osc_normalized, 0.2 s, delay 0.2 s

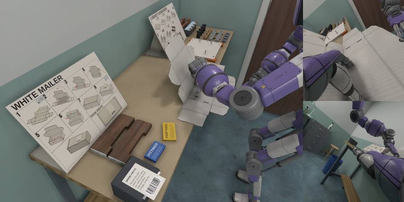R 240 -55 717, 23 50 -84, 34 76 55, 29, tips 55 104 74, 27 144 97, 4 153 102, -18 145 97. L 472 48 816, 0 -1 -100, -11 99 -1, 93, tips 15 8 124, 21 -101 126, 5 -100 124, -13 -102 122. Base. Camera 318 951 1455, 34 -69 -63, -90 -43 -1

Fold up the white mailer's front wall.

[0.000, 0.000, 0.000, 0.000, 0.000, 0.000, 0.39, 0.000, 0.000, 0.000, 0.000, 0.000, 0.000, 0.000, 0.000, 0.000, 0.000, 0.000, 0.000, 0.000, 0.000, 0.000, 0.000, 0.000, 0.000, -0.95, 0.000, 0.000, 0.000, 0.000, 0.000, 0.000, 0.000, 0.000, 0.000, 0.000, 0.000, 0.000, 0.000, 0.000, 0.000]
